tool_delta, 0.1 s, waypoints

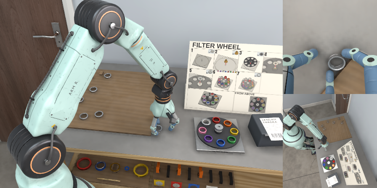R 64 814 785, -1 100 -1, -99 0 15, 56, tips 0 -36 147, 31 18 147, -31 18 147. Base. Camera 829, -1 63 78, 100 2 0

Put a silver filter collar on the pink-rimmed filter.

R500500499501500500493t500506500i495497500m505497500 B499500500
